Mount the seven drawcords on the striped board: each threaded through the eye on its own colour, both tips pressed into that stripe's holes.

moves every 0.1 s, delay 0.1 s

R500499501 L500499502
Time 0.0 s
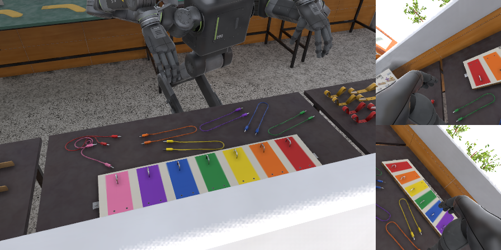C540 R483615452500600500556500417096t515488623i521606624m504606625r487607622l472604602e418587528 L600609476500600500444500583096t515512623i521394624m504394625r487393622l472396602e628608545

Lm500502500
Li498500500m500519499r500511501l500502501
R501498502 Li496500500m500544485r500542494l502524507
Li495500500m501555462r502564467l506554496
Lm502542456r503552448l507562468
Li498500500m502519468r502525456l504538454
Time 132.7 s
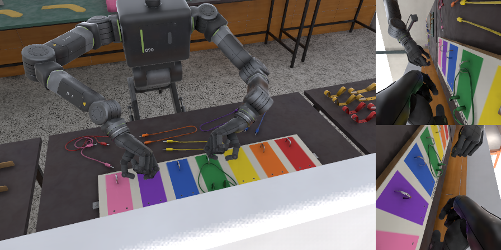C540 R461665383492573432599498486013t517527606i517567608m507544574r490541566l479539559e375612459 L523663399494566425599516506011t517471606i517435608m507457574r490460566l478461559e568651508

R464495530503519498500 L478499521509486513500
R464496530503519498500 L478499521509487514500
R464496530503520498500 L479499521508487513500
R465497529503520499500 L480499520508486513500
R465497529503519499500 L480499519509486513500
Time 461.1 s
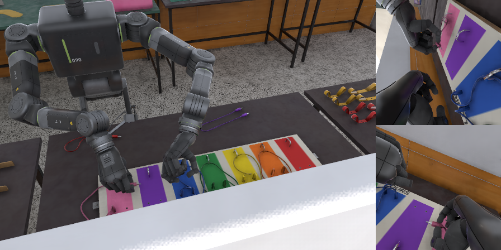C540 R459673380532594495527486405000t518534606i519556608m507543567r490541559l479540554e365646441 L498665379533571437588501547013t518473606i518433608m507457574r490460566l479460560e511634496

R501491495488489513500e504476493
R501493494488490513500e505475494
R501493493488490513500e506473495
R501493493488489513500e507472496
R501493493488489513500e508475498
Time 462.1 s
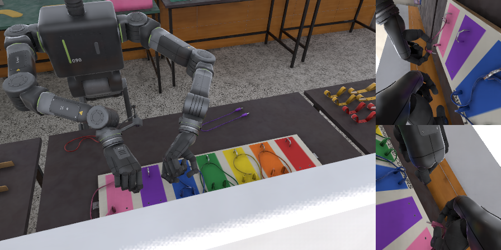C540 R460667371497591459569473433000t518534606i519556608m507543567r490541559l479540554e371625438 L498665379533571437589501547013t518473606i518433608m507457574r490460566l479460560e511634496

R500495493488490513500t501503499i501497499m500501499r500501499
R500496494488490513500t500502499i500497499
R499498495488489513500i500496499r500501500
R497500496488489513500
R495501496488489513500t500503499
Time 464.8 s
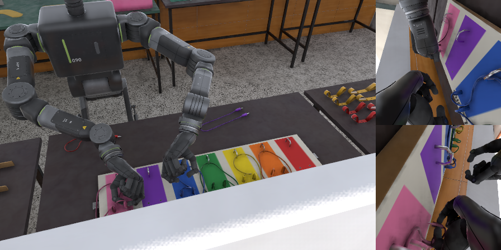C540 R456676365489550414599494484001t517534606i519556608m507544566r490542559l479540554e366635438 L498665379533571437588501547013t518473606i518433608m507457574r490460566l479460560e511634496

Rt501504498i501495497
R498501500t502508496i502491495
R498503500501500500500t502514493i503486492r500500499
R497505501502500499500t503520488i504481487m500500499l500501499
R497506501502500499500t503521487i504481486m500500498r500501498l500501498
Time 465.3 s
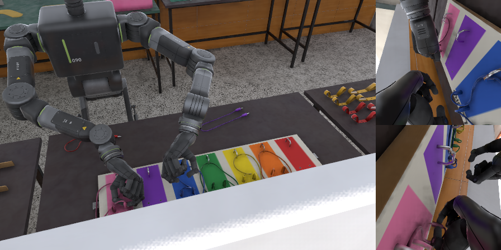C540 R456677365489551415599494484000t517535606i519555608m507544566r490542559l479540554e366635438 L498665379533571437588501547013t518473606i518433608m507457574r490460566l479460560e511634496

R497507501502500499500t503521487i504480486m500500497r500501498
R497508501503500500500i505480485r500501498
R497508501
R497506501
hold
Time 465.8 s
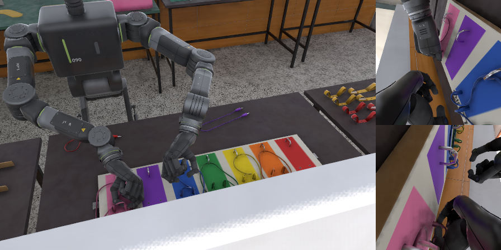C540 R456679365490554416598494484000t516536606i519556609m507544563r490543557l478541552e366636438 L498665380533571437588501547013t518473606i518433608m507457574r490460566l479460560e511634496

R497505501501500500500
hold
hold
R497502501
R498500501500500500500i505479485m500501500l500501499
Rt503515492i503486490m500500502r500499501l500500501
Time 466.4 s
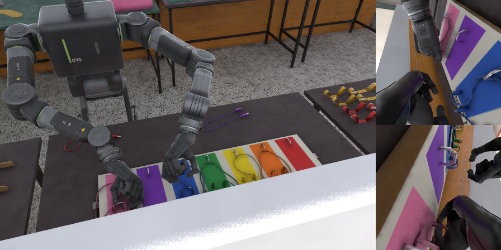C540 R456679366490555417598494484000t516536606i519556609m507544563r490543557l478541552e365636438 L498665379533571437588501547013t518473606i518433608m507457574r490460566l479460560e511634496

R498499501t502503499i501499496m500499507r500498504l500499503 L498498501500500499500
Rt501494501i499508499m499500508r500498508l501498507 L499498501
Rt501491502i498510499m499500506r500499505l501498506 L499498501
Rt501491502i498509500m500500502
Rt500496500i499504500m500500502r500500502l500500502
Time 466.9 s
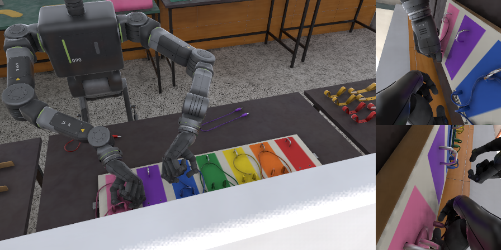C540 R455679365490555417598494484009t517530607i518564607m506544571r490541563l479539558e365636438 L498665379533570437589500546013t518473606i518433608m507457574r490460566l479460560e511634496

Rt500500499m500500502l500500502
R499497502i500499501m500500503
R500492511r500500502
R501484519i500499500 L500499502500499500500
R502469523 L503498510500495501500
R502459522502501498500e494477494 L508497521500491501500
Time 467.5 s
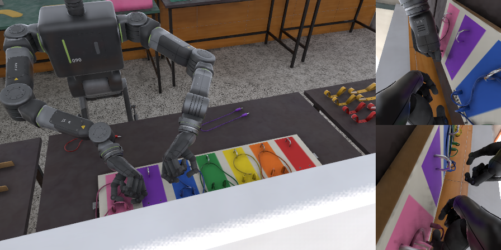C540 R456675370490554417599493484011t517529606i517566608m506544574r490541566l479539560e362633436 L498665380534571438588500547013t518473606i518433608m507457574r490460566l479460560e512634497

R505463527507503495500 L513497531500486502500
R507476533512505491500 L516497536501483502500
R509490536514506489500 L516497537501481503500
R509496534515506489500 L516497537501480503500
R508498533515506489500 L516496536501480503500
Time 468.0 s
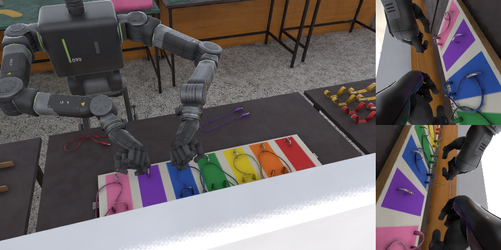C540 R460663386493568427596485476011t517529606i517565608m506544574r490541566l479539560e362630435 L506664396546572449572503569013t518473606i518433608m507457574r490460566l479460560e521632513

R508498532514506488500t500499500 L516496535501481503500
R508499532514507488500 L516496535501481503500
R508499532515507488500e505508503 L516497536501480502500
R508499531515506489500 L516496535501480502500
R508499531515506489500i500501500 L515497535501480503500
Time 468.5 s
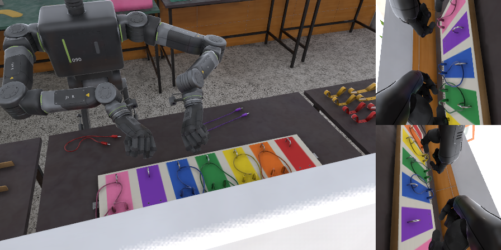C540 R464664402501585448588474460012t517528606i517565608m506544574r490541566l479539560e363634437 L515663415557575467545505589013t518473606i518433608m507457574r490460566l479460560e525631526

R507499531514506489500 L515496534501480503500
R507499531514507488500 L515497535502480503500
R507499531514507488500 L516496535502481502500
R508499531515506489500 L516496535501481502500
R508499531515506489500e506514506 L516497535501481502500
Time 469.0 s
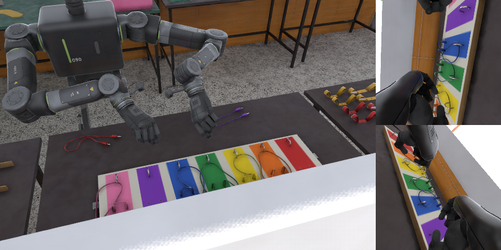C540 R468664417513594468578470445012t517528606i517566608m506544574r490541566l479539560e365640439 L522662431560579487515505599013t518473606i518433608m507457574r490460566l479460560e527629534

R508499531515506488500e504508504 L515497535501480503500
R507499531514506488500e502500501 L516496536501480503500
R507498532514506488500t500499500e502493499 L516495536501480502500
R508499533515506489500e503492498 L517496537502480502500
R508500533515506489500e504492498 L516497537502481503500
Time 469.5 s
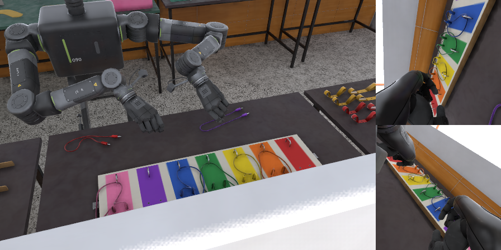C540 R473664434530595490566472430012t517528606i517566608m506544574r490541566l479539560e366643440 L530661450558581508481504598013t518473606i518433608m507457574r490460566l479460560e528625543

R508501533515506489500e505493499 L516497536502482503500
R508504533514506488500i500501500e505495500 L515496534501483502500
R508515531513506490500e505500502 L512497527501487501500
R506529526510505492500e503512506 L508497519501491501500
R503535516507502495500e501519508 L504498510501495501500
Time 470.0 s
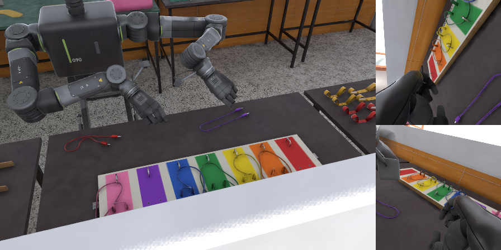C540 R478666451547588509553480418014t517527606i517567608m506544574r490541566l479539560e368641440 L538660468549583525453501588013t518473606i518433608m507457574r490460566l479460560e528621552

R500532505e498519507 L501498504500498500500
R498519500
R498507500
R499499501
hold
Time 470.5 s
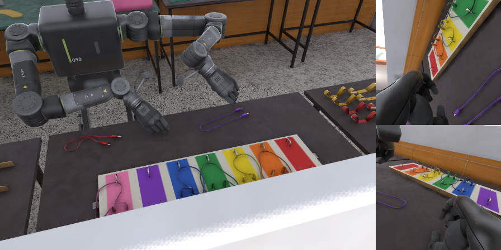C540 R479679455551585513551483416014t517527606i517567608m506544574r490541566l479539560e367647443 L539660470547584528449500586013t518473606i518433608m507457574r490460566l479460560e528620553

hold
B500502500
B498509500
B496518500
B494528500
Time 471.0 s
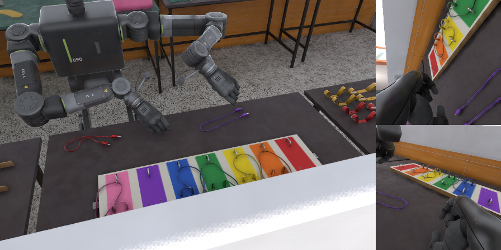C540 R481679455551585513551483415014t517527606i517567608m506544574r490541566l479539560e368647443 L540660471548583528450500586013t518473606i518433608m507457574r490460566l479460560e529620554

B493537501
L501500501 B491544501
B490550501
B489555500
B489558501
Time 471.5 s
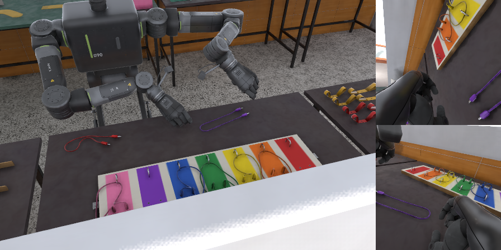C540 R505679468551585513551483416014t517527606i517567608m506544574r490541566l479539560e392647455 L564660483547584528449500586013t518473606i518433608m507457574r490460566l479460560e553620566

B488559501
B489559501
B489556501
B490553501
B491547500
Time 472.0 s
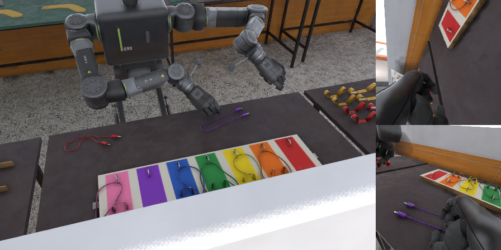C540 R533679482550585513551483416014t517527606i517567608m506544574r490541566l479539560e420647469 L592660498547584528449500586013t518473606i518433608m507457574r490460566l479460560e580620580

B492541500
B493533500
B495524501
B497514500
hold
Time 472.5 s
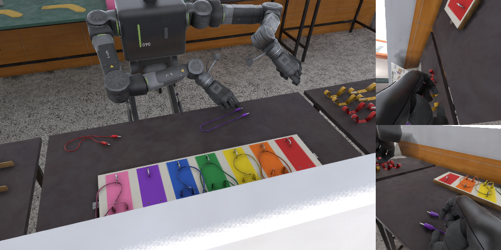C540 R547679489550585513551483416014t517527606i517567608m506544574r490541566l479539560e433647476 L606660505547584528449500586013t518473606i518433608m507457574r490460566l479460560e594620587

hold
hold
hold
hold
hold
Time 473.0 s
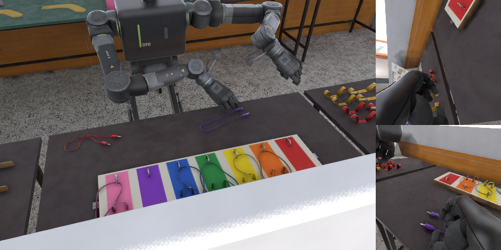C540 R547679489551585514551483416014t517527606i517567608m506544574r490541566l479539560e434647476 L606660505547583528449500586013t518473606i518433608m507457574r490460566l479460560e595620588

hold
hold
R505504500i500499500
R512509500t500503499i500497499m500500499r500500499l500500499
R513512501500501500500t500502500i500498500m500499500
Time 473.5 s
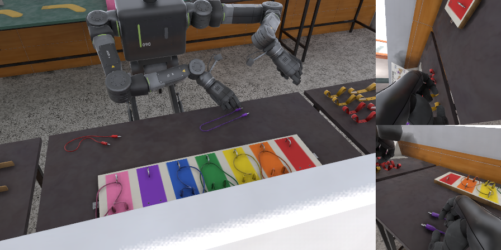C540 R549681489550585514551483416013t517527606i517566608m506544574r490541566l479539560e436648478 L606660505547584528449500586013t518473606i518433608m507457574r490460566l479460560e595620588

R509512500
R503512500t500503499i500497499m500500499r500500498l500500499
R500510500t500499500i500499500m500501500r500500501l500500501
R498506501t500501499i500497499m500500499r499500500l501500500
Rt500499501i500500501m500500501r500500501l500500501
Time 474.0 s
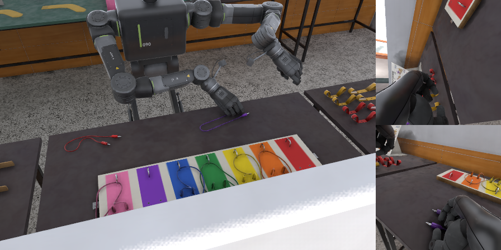C540 R552686489551585513551483415009t517530606i518564607m506544573r490541565l478539559e438651480 L606660505547584528449500586013t518473606i518433608m507457574r490460566l479460560e595620588

R499500501t500501500i500498500l500500499
Rt500501501l500499500
Rt500504500i501495500l501500500
Rt500505500
Ri501495500
Ri500495500
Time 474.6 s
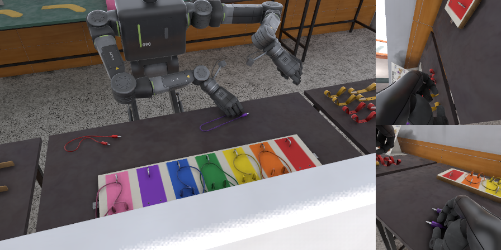C540 R552687489550585513551483415002t518534606i519559608m506543574r490541566l479539559e438652480 L606660505547584528449500586013t518473606i518433608m507457574r490460566l479460560e595620588

Rt499502500i500495500
Rt499502500i500495500
Rt500499499i501499499
Rt500502498i501497497m500500498r500500498l500500499
Rt501504497i501495496m500500497r500500497l500500497
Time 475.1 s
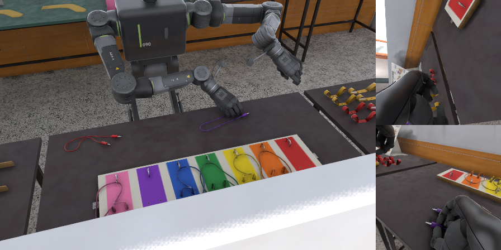C540 R552687489551585513551483415000t518534606i519556608m506544574r490541565l479539559e438652480 L606660505547584528449500586013t518473606i518433608m507457574r490460566l479460560e595620588

Rm500500497
Rt500505498m500500497r500500497l501500497
Rt500503499i501497499m500500497r500500497l501500498
Rm500500497l500500498
Rm500500497r499501498l500501498
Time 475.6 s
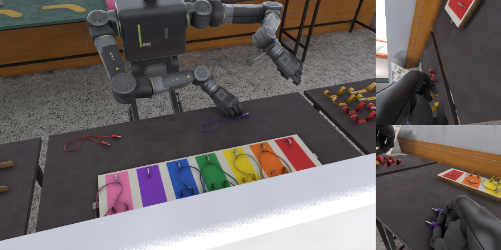C540 R552687489551585513551483415000t518534606i519556608m507544569r491540561l480539555e438652480 L606660505547584528449500586013t518473606i518433608m507457574r490460566l479460560e595620588

Ri500497499
Rl500501499
hold
R499498500
R499497500
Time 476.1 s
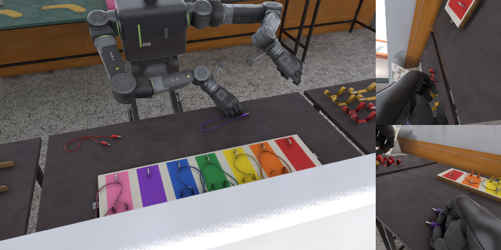C540 R552687489551585513551483415000t518534606i519555608m507544567r490541560l479540554e438652480 L606660505547584528449500586013t518473606i518433608m507457574r490460566l479460560e595620588

R499496500499500500500
R499495501
R500493501
R500490501e503492497
R499484500
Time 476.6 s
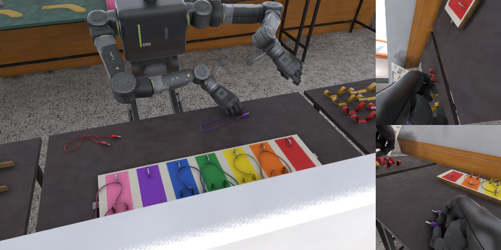C540 R552685489550585512551482415000t518534606i519555608m507544567r490541560l479540554e439651480 L606660505547584528449500586013t518473606i518433608m507457574r490460566l479460560e595620588

R498477500
R493472497500500501500
R484471492500500503500
R474473485499499505500e483477485 L492500497
R467477480499499506500e476476483 L478503491
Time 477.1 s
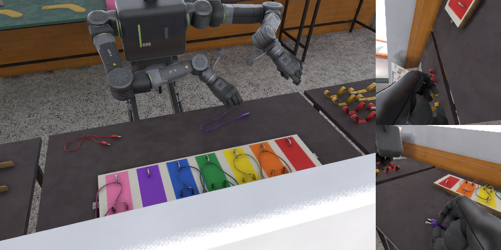C540 R548674487548587512551484416000t518534606i519555608m507544567r490541560l479540554e438645477 L606660505547584528449500586013t518473606i518433608m507457574r490460566l479460560e595620588

R463481478499499507500e472477484 L465506485
R462483477500499508500e471480486 L459508481
R463482477500499508500i501497498e471479488 L457508480
R462482478499499508500t500504498i501496497m500501499r500501499e471479489 L456509480
R462482478499499508500t500503499i501497498m500501498r500501498l500501499e471479491 L456508481
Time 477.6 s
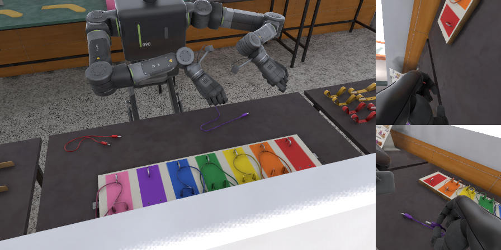C540 R530665475537592512554489417000t518534606i519555608m507544567r490541560l479540554e423634469 L589664496547584528449500586013t518473606i518433608m507457574r490460566l479460560e594628574

R462483478499499508500m500500499r500501499l500500499e471480493 L457508481
R462481477500498508500e471480495 L456508480
R462482477499498508500e471481497 L456509479e484506454
R463482478499499508500e472482498 L457510481e486490456
R462482478499499508500t500503498e473483500 L460511482e485482458
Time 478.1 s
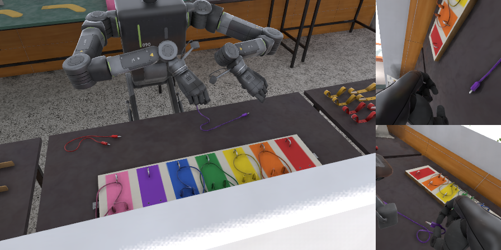C540 R511657463524597511557495418000t518534606i519555608m507544566r490542558l478541553e408624465 L568669486547583528449500586013t518473606i518433608m507457574r490460566l479460560e588637551

R466483480500499507500e476485501 L469517487e487490469
R471486483500500506500e480488501 L482523492500500501500e491502484
R481491489500500504500t500502499e487493501 L493522498
R491495495m500500501l501500501
L499502501
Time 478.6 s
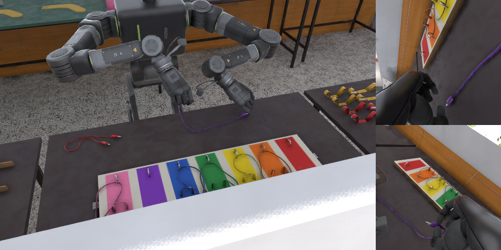C540 R497650454514598510558500419000t518534606i519555608m507544566r490542558l478541553e397617465 L557679481547584528449500586013t518473606i518433608m507457574r490460566l479460560e583634538

Rr500499501
hold
hold
hold
hold
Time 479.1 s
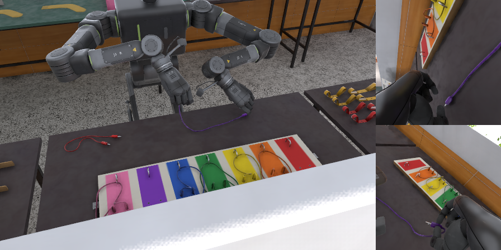C540 R497650454514598510558500419000t518534606i519555608m507544566r490541559l479540554e397617465 L557679481547584528449500586013t518473606i518433608m507457574r490460566l479460560e583634538

hold
hold
hold
hold
L499508500500499500500t500498500i500502500
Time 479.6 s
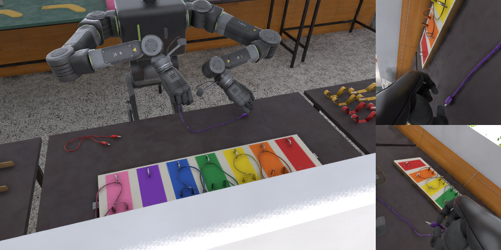C540 R497650454514598510558500419000t518534606i519555608m507544566r490541559l479540554e397617465 L557679481547584528449500586013t518473606i518433608m507457574r490460566l479460560e583634538

L500516499500498500500i500502499
L500519499t500496499i500504499m500500498r500500498l500500498
L500515500t499500500i500501500m499500500r500500501l500501500
L499509501t500498499i500502499m500500499r500500499l500500499
Lt500500501i500500501m500500501r500500501l500500501
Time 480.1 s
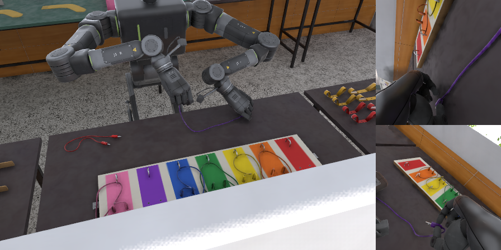C540 R497650454514598510558500419000t518534606i519555608m507544566r490541559l479540554e397617465 L557686480546584529447500585009t517471606i518436607m506457573r490460566l479461559e582637538

Lt500499500i500502500
Lt500498499i500504499m500500498r500500498l500500499
Lt501495498i501506498m500500497r500500497l501500497
Lt501495498i501506498m500500497
Lt501495499i501505499m500500497r500500497l501499497
Lt500499502i500502502m500500503r500500503l500500503
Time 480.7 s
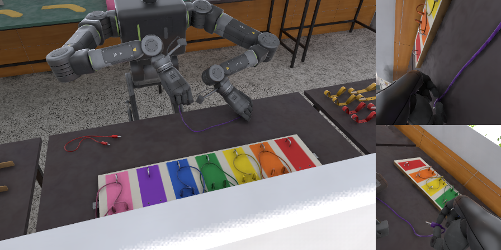C540 R497650454514598510558500419000t518534606i519555608m507544566r490541559l479540554e397617465 L557687480546584529448500585002t518466605i519441606m506457571r490460563l479461557e582638538

Lt499499502i500502502
Lt499499502i499498502
Lt499497500
Lt500496500
Lt500496500
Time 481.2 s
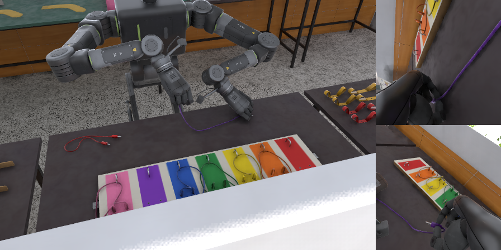C540 R497650454514598510558500419000t518534606i519555608m507544566r490541559l479540554e397617465 L557687480546584529447500585000t517463606i518442608m507457574r490460566l479461560e582638538

Lt500496500
Lt500496500i500499500
hold
Lt500496500
Lt500496500
